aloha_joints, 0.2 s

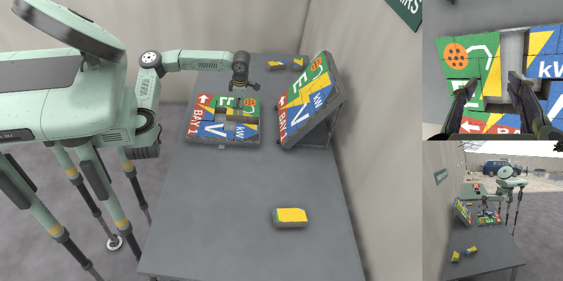R joints -88 107 81 107 81 94 -1, 634 281 89, 6 15 -99, -33 -93 -16, 61. Torso joints 570. Base. Camera 387 -690 858, 8 70 -71, 99 -13 -2
[-1.534, 1.859, 1.408, 1.865, 1.406, 1.637, -0.019, 0.51, 0.570, 0.000, 0.000, 0.000]

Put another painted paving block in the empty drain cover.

[-1.494, 1.852, 1.362, 1.933, 1.374, 1.640, 0.132, 0.51, 0.570, 0.000, 0.000, 0.000]
